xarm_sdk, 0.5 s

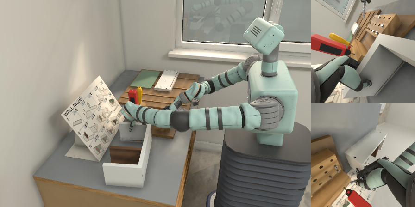R 509 -25 166, 81 -34 -49, 27 94 -22, 1, tips 13 33 105, 21 46 106, 5 47 105. L 665 66 86, 22 2 -98, -14 99 -1, 11, tips 12 -22 104, 20 -46 105, 5 -46 106. Base. Camera 254 1094 912, 22 -82 -52, -97 -25 -2
right.set_servo_cartesian([508.6, -25.4, 165.7, -156.0, 57.9, -175.2])
right.set_gripper_position(13)
right.move_thumb(12.8, 32.6, 104.7)
right.move_index(20.6, 45.6, 105.7)
right.move_middle(5.3, 47.4, 105.3)
left.set_servo_cartesian([665.2, 66.5, 86.2, -179.6, 12.7, -171.9])
left.set_gripper_position(118)
left.move_thumb(12.0, -22.3, 104.2)
left.move_index(20.0, -46.1, 104.6)
left.move_middle(5.3, -46.1, 105.7)
base.move(0.0, 0.0, 0.0)

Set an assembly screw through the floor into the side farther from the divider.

right.set_servo_cartesian([504.7, 3.2, 164.7, -128.5, 61.1, -138.0])
right.set_gripper_position(0)
right.move_thumb(12.9, 34.5, 103.7)
right.move_index(20.2, 44.5, 105.3)
right.move_middle(5.3, 47.0, 104.8)
left.set_servo_cartesian([665.5, 66.3, 85.6, -179.8, 12.9, -171.9])
left.set_gripper_position(0)
left.move_thumb(18.1, -66.2, 79.3)
left.move_index(15.7, -27.8, 95.3)
left.move_middle(3.3, -23.1, 89.7)
base.move(-0.1, 0.1, 0.0)
